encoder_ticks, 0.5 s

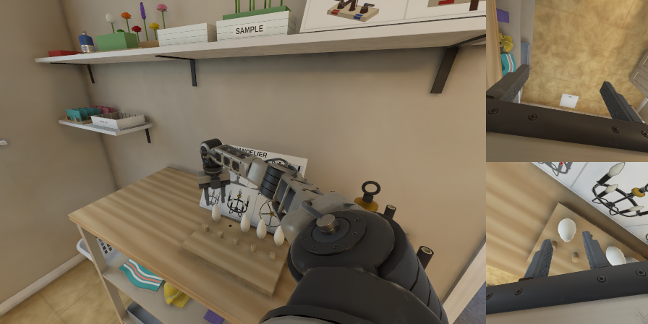R joints 56 60 -42 52 -114 93 29, 462 -571 955, 0 0 -100, -71 -71 0, 47. L joints 149 14 -119 76 -34 98 -130, 398 67 1327, 0 0 -100, 0 100 0, 110. Torso joints 478. Base. Head -62 24. Camera 83 -81 1386, 43 -81 -41, -88 -47 0
2684,2732,1575,2636,754,3110,2376,47,3745,2206,693,2907,1665,3164,572,110,478,0,0,2048,1342,2321

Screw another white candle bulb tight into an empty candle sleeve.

2638,2693,1563,2568,754,3024,2350,47,3745,2207,693,2908,1665,3164,572,110,478,0,0,2048,1342,2321
